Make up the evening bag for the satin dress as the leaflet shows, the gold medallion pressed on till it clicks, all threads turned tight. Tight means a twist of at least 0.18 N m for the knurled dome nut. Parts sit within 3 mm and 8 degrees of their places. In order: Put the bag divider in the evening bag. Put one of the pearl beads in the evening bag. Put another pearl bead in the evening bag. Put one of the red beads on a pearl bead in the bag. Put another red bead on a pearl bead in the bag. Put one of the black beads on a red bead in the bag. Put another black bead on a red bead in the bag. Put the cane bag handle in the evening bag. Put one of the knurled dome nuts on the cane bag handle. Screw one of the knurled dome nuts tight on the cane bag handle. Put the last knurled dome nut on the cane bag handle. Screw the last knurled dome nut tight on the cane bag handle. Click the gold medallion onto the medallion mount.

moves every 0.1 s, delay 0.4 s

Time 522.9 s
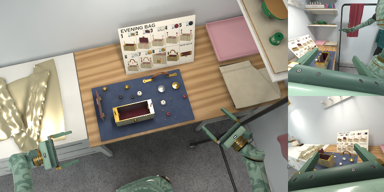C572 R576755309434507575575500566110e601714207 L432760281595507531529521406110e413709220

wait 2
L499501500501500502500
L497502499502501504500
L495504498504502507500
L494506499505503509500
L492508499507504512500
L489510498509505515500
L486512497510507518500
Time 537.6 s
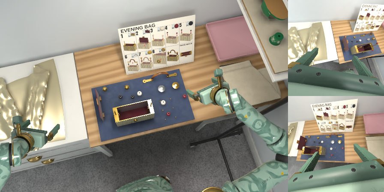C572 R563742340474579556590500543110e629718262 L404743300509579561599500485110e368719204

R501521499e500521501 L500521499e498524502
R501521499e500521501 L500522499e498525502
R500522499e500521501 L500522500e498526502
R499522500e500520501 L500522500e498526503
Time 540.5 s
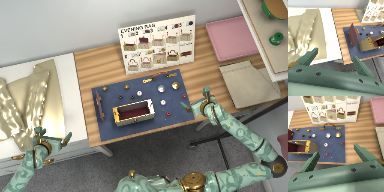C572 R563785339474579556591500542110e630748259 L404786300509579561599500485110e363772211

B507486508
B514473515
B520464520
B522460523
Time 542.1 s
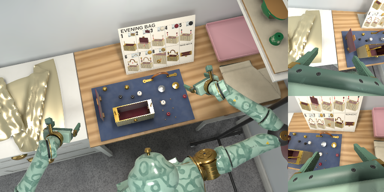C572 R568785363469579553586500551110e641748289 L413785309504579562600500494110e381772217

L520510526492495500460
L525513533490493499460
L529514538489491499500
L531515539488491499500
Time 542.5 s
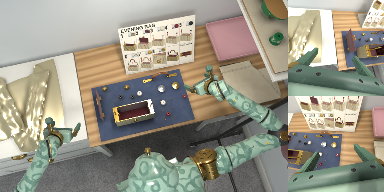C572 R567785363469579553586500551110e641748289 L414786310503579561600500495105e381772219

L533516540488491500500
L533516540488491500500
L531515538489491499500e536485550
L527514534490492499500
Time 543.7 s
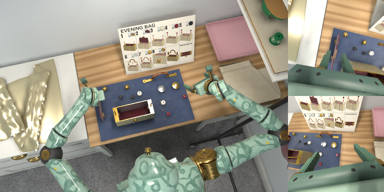C572 R567785363469579553586500551110e641748289 L441804346493596527597500523034e406766272

hold
L501508499
L502517498499500500500
L501524498
L501524499
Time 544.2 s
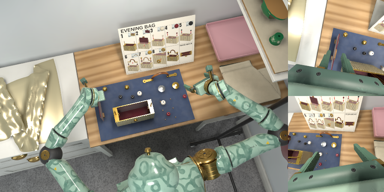C572 R568785363469579553586500551110e641748289 L441804346493596527597500523034e406766272

L501520499
L501514499
L500507499
hold
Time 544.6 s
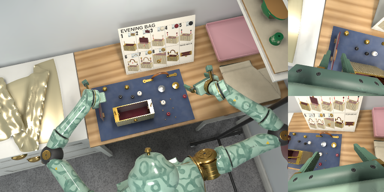C572 R568785363469579553586500551110e641748289 L442811346493596526597500523034e406769272

hold
L500499500500500500466
hold
hold
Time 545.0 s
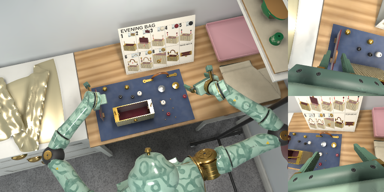C572 R568785363469579553586500551110e641748289 L442816346493596526597500523034e406773272

hold
hold
hold
L500490499501503500500
L500479499501506500500
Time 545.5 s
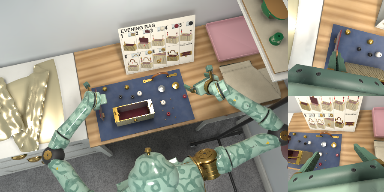C572 R568785363469579553586500551110e641748289 L442816346493596526597500523003e406773272

L501464500500511500500
L502454500500515500500
L504448499500518500500
L506453499500518500500
L510463499500518500500
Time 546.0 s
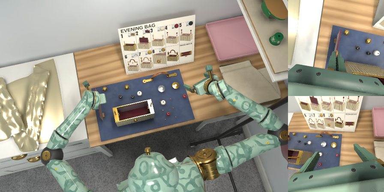C572 R567785364469579553586500551110e641748289 L442811346495596527598500519004e406771271

L513470499500518500500
L517477499500519500500
L519482499500519500500
L520487499500519500500
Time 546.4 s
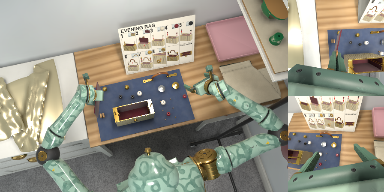C572 R568785363469579553586500551110e641748289 L444791346501596528600500493003e406759272

L522489498500519499500
L523493498500519499500e510499508
L524495498500518500500
L524498498500518500500
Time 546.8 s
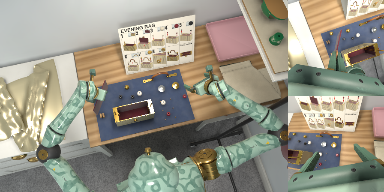C572 R568785363469579553586500551110e641748289 L451782345508596526594501467003e409752273

L525498498500519500500
L525499498500519500500
L526499497500519500500
L525499497501519500500
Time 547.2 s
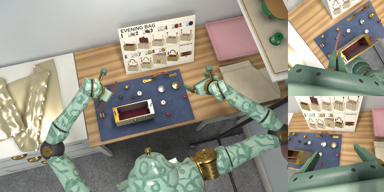C572 R568785363469579553586500551110e641748289 L461780345515596522582501442003e413751276

L525499497501519500500
L525499498500519499500
L525500498500518500500
L525501495500518500500
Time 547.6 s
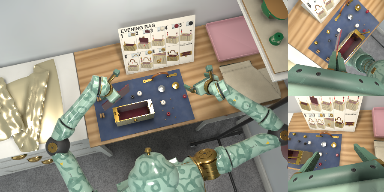C572 R568785363469579553586500551110e641748289 L471780344521596517563500422003e418750279

L525503491500517500500
L520507485500513500500
L515511480500508500500
L510511479500504499500
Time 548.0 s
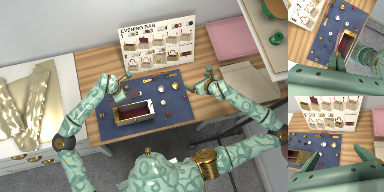C572 R568785363469579553586500551110e641748289 L482780343524596511539501408003e424748283

L505509483e492512499
L502505490e495509499
hold
hold
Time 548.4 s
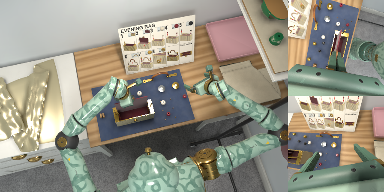C572 R568785363469579553586500551110e641748289 L490783337526596507524501403003e427750284

L500500499
hold
hold
hold
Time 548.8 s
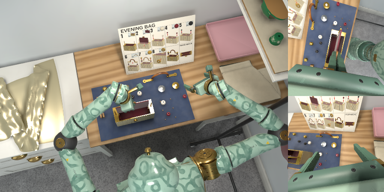C572 R568785363469579553586500551110e641748289 L490785333527596507523501403003e424753284

hold
hold
L501502499
L501504499
L501505499
L500504499
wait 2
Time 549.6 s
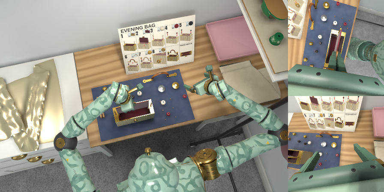C572 R568785363469579553586500551110e641748289 L491786333526596507523501403003e424753284

hold
hold
hold
hold
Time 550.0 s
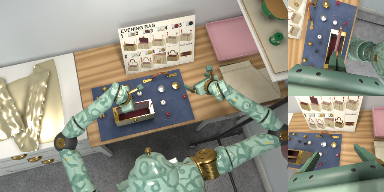C572 R568785363469579553586500551110e641748289 L491787333526596507523501403003e424755284

hold
L500501500
L500503500
L500504499
L500505499
L500505499
L500499500
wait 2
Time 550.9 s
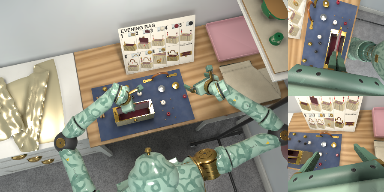C572 R568785363469579553586500551110e641748289 L491789333526596507523501403003e424755284

hold
hold
hold
hold
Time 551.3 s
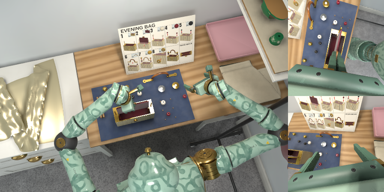C572 R567786364469579553586500551110e641748289 L491789333526596507523501403003e424755284

L500500499
L500501498500500501500
L500503498
L500505499
L500499500
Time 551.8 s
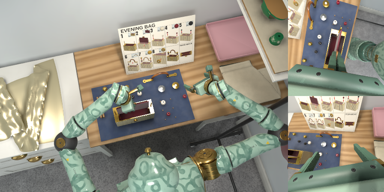C572 R568785363469579553586500551110e641748289 L491789333527596507523501403003e424755284

L499499500
hold
hold
hold
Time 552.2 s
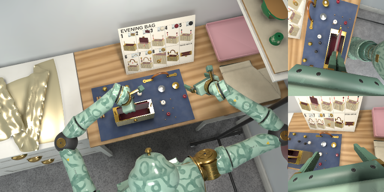C572 R568785363469579553586500551110e641748289 L491789333525597507523502403003e424755284

hold
L500496499
L500494499
L500495499
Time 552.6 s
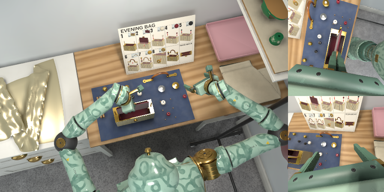C572 R568785363469579553586500551110e641748289 L491789333526596507523501403003e424755284

L500497499
hold
hold
hold
hold
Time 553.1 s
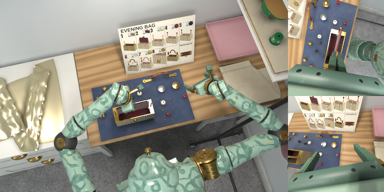C572 R568785363469579553586500551110e641748289 L491787333526596507523501403003e424754284

hold
hold
hold
L500500501499499499500
L500501502
L500501501499500499500
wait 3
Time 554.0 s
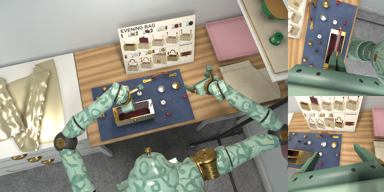C572 R568785363469579553586500551110e641748289 L491787333526596507524500403003e424754284

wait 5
L500499499
hold
hold
L500499499
hold
hold
L500501500
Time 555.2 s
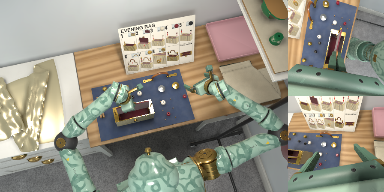C572 R568785363469579553586500551110e641748289 L491787333527596506524499403003e424754284

L500503500
L500505500
L500505499
L500505499
L500505499
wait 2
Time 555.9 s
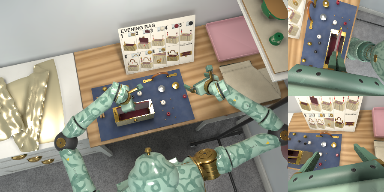C572 R568785363469579553586500551110e641748289 L491789333527596506524499403003e424755284

hold
L500508499
L500517499
L500526499
